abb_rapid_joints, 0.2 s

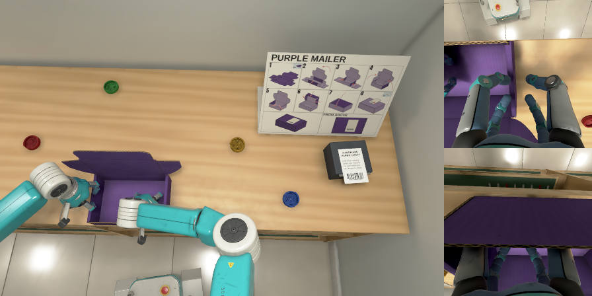R joints 60 31 -83 88 52 -70 39, 467 -128 841, 24 -3 -97, 77 61 17, 46, tips 0 -31 124, 30 0 124, 0 28 123, -28 0 123. L joints 62 11 -56 60 57 -90 -3, 507 50 904, -1 0 -100, -56 83 0, 39, tips 0 26 123, 25 0 122, 0 -26 123, -26 0 123. Torso joints 551. Base. Camera 275 -328 1845, 33 -5 -94, -14 -99 1
T_ROB_R: MoveAbsJ [60.2,31.3,-82.6,88.2,51.9,-70.4,38.8], vmax, fine, tool0;
T_ROB_R: g_MoveTo 45.5;
T_ROB_R: Set_thumb [0.0,-30.9,123.9];
T_ROB_R: Set_index [30.3,0.0,123.9];
T_ROB_R: Set_middle [0.0,28.0,123.0];
T_ROB_R: Set_ring [-27.8,0.0,123.2];
T_ROB_L: MoveAbsJ [62.0,11.3,-56.0,59.9,57.1,-89.6,-3.0], vmax, fine, tool0;
T_ROB_L: g_MoveTo 39.1;
T_ROB_L: Set_thumb [0.0,26.3,123.4];
T_ROB_L: Set_index [24.9,0.0,121.6];
T_ROB_L: Set_middle [0.0,-26.3,123.0];
T_ROB_L: Set_ring [-26.4,0.0,123.3];
Set_torso [550.7];
Set_base [0.0,0.0,0.0];

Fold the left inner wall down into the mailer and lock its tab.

T_ROB_R: MoveAbsJ [59.3,30.9,-83.2,87.4,51.0,-69.5,39.0], vmax, fine, tool0;
T_ROB_R: g_MoveTo 49.0;
T_ROB_R: Set_thumb [0.0,-33.9,124.9];
T_ROB_R: Set_index [34.3,0.0,124.9];
T_ROB_R: Set_middle [0.0,27.8,123.1];
T_ROB_R: Set_ring [-28.1,0.0,123.2];
T_ROB_L: MoveAbsJ [61.9,13.5,-53.5,63.6,58.4,-91.4,-0.4], vmax, fine, tool0;
T_ROB_L: g_MoveTo 41.7;
T_ROB_L: Set_thumb [0.0,28.3,123.4];
T_ROB_L: Set_index [30.9,0.0,125.6];
T_ROB_L: Set_middle [0.0,-28.2,123.0];
T_ROB_L: Set_ring [-28.4,0.0,123.4];
Set_base [0.1,0.0,0.0];
